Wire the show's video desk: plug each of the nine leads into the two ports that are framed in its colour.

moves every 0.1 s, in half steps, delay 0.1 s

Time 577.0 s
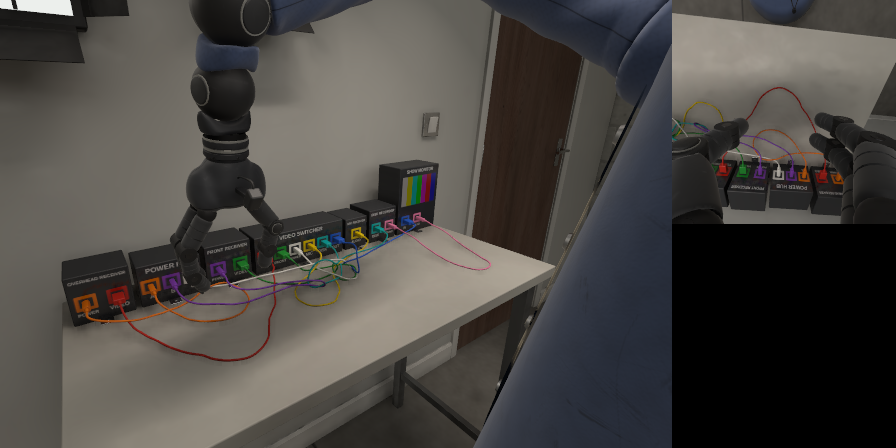C519 R456562382491599512420500440081t500443677i515548679m485545678e545434429

R466506527t500509500i500488500m500488500
R466506527500502500500t500511500i500487500m500488500
R465506528t500512500i500487500m500487500
R465506528t500512500i500487500m500494500e487512500
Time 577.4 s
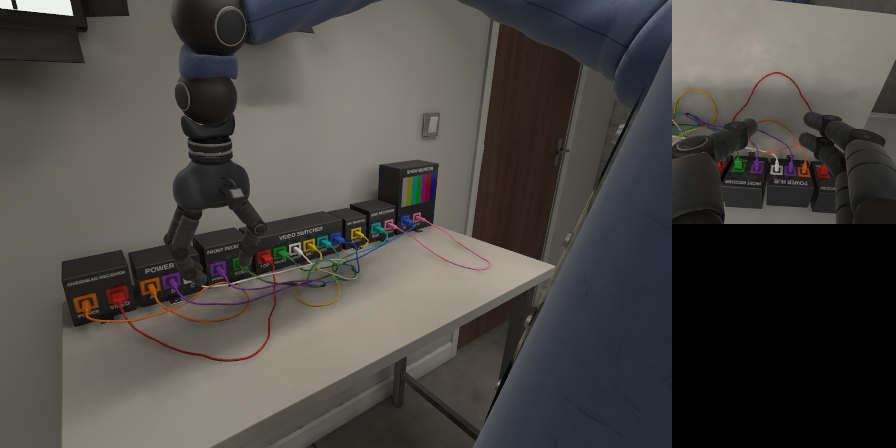C519 R449564388492599511419500441054t500455677i515533679m485530678e542437429

R465506528500500500500t500513500i500494500m500494500e487510500
R463506527t500513500i500495500e484514500
R463506527500502500500i500498499m500499499e483518502
R463506527t500509497i500490497m500491497e484516500
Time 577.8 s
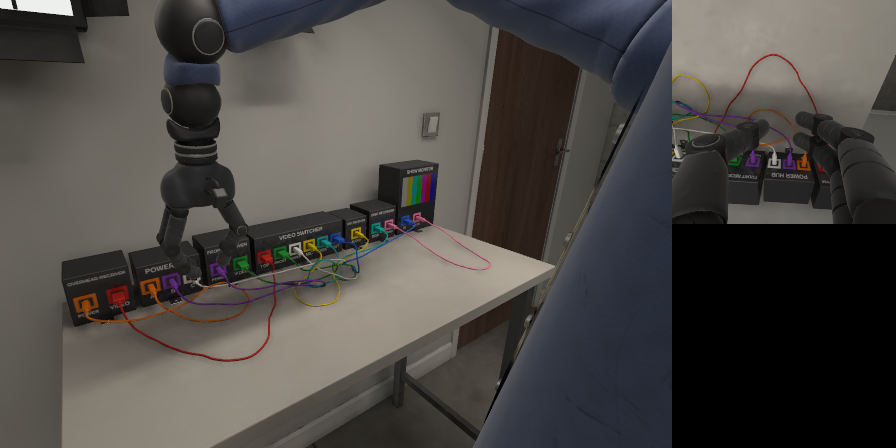C519 R441566395493599511419500441029t500471677i515523679m485523678e539439429

R465504528t500504500i500498500m500499500e484514500
R465506528500500500500t500509498i500494499m500495499e483514499
R465506528t500517494i500489496m500489496e483516499
R465506526500502500500t500499501i500503501m500502501e481518498
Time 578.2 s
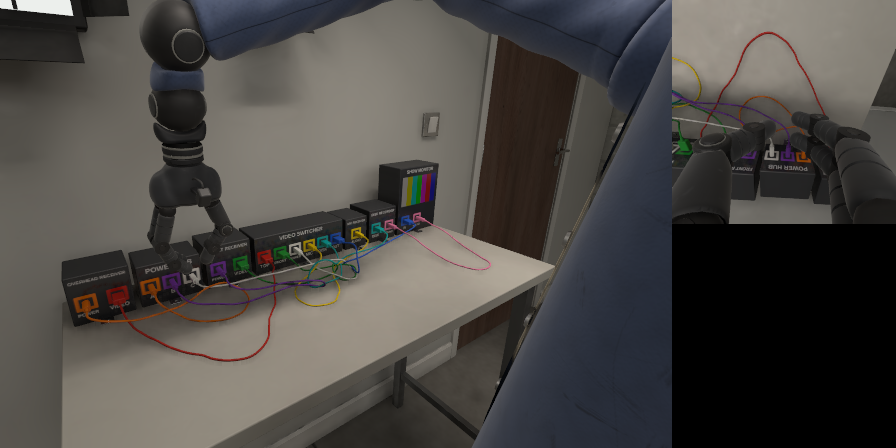C519 R434568401493599510419500442014t500481675i515517677m485518677e535442428

R463506527i500507502m500506502e481516498
R465506528e480516497
R469508527500500500500e481518498
R470510525t500499500e483518499
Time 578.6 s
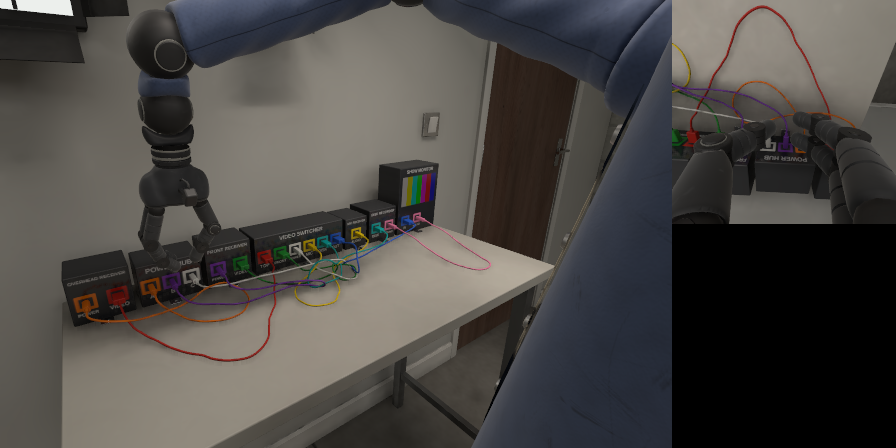C519 R426570408493599510418500442020t500478677i515521678m485520678e531445427

R473512522500502500500e480520500
R476514521e478522498
R478518518e483522499
R481516518e486520499
